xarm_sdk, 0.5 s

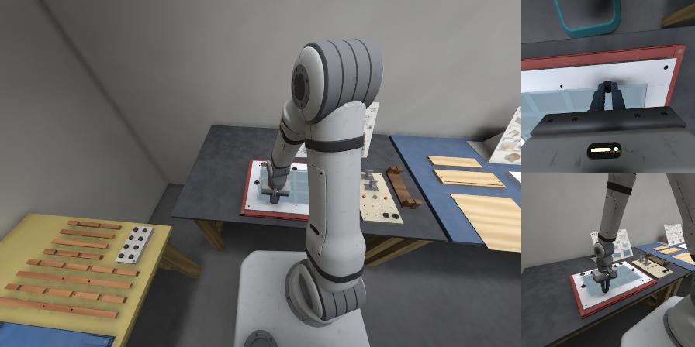R 396 101 64, -1 0 -100, 7 100 0, 12. Base. Camera 0 152 738, 63 2 -78, 3 -100 0
arm.set_servo_cartesian([396.3, 101.1, 64.2, -179.7, -0.6, 176.3])
arm.set_gripper_position(89)
base.move(0.0, 0.0, 0.0)

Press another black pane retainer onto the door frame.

arm.set_servo_cartesian([395.6, 101.1, 57.3, -179.8, -0.6, 176.2])
arm.set_gripper_position(0)
base.move(-0.1, 0.0, 0.0)
